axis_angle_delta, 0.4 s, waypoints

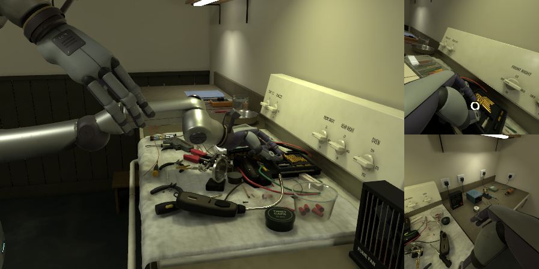R 434 -210 266, 42 33 -85, 43 -89 -14, 106, tips 16 -12 136, 28 115 137, 5 116 138, -18 116 134. L 869 2 42, 68 -49 -55, -62 -78 -7, 0, tips 17 -34 137, 24 -66 138, 6 -31 79, -11 -28 70. Camera 381 -801 390, 30 91 -30, 95 -32 0

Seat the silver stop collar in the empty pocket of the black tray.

right position: 0.0 0.0 0.0
left position: 0.0 0.0 -0.2; thumb: 0.1 -0.8 -0.2; index: -0.1 0.8 -0.3; middle: 0.0 0.1 0.0; ring: 0.0 0.0 0.0
